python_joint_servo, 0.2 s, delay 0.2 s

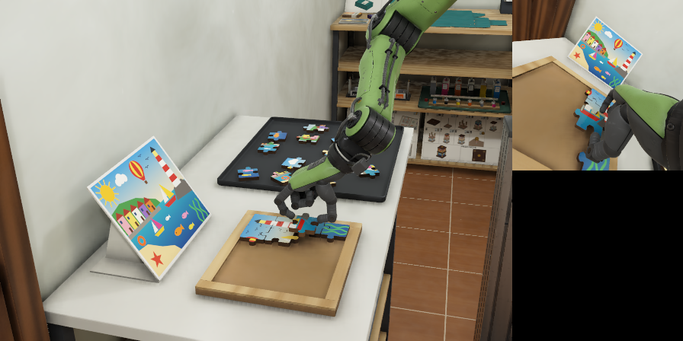R joints -21 41 89 -75 106, 272 -526 52, 0 -4 -100, -5 -100 4, 27, tips 16 19 107, 17 77 109, 6 45 63, -11 43 56. Torso joints 894. Base. Camera 1302 -347 623, -88 -24 -40, -25 97 -3
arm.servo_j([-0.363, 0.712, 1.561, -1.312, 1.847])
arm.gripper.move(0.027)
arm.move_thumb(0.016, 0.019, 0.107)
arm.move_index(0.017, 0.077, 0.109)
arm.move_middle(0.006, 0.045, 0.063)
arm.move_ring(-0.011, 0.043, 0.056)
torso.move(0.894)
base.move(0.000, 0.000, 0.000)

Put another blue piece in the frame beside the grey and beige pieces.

arm.servo_j([-0.335, 0.678, 1.490, -1.250, 1.857])
arm.gripper.move(0.012)
arm.move_thumb(0.017, 0.026, 0.105)
arm.move_index(0.018, 0.067, 0.106)
arm.move_middle(0.006, 0.044, 0.063)
arm.move_ring(-0.010, 0.042, 0.056)
